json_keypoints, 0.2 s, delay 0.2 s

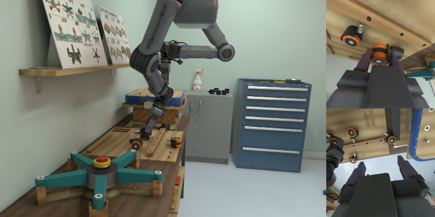R 170 -330 312, 0 0 -100, 0 -100 0, 94. L 222 -81 102, 40 11 -91, -25 97 1, 54. Base. Camera -43 1246 474, 14 -97 -19, -99 -14 3
{"right": {"points": [170.2, -330.2, 432.0, 170.2, -273.1, 312.0, 170.3, -387.1, 311.9]}, "left": {"points": [173.9, -94.9, 210.9, 213.1, -45.5, 102.3, 231.1, -117.0, 101.3]}, "base": [0.0, 0.0, 0.000]}

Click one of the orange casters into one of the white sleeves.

{"right": {"points": [170.2, -329.8, 431.8, 170.1, -272.7, 311.8, 170.1, -386.7, 311.8]}, "left": {"points": [214.7, -30.8, 293.2, 210.4, 9.3, 175.8, 256.1, -35.2, 176.2]}, "base": [0.0, 0.1, 0.000]}
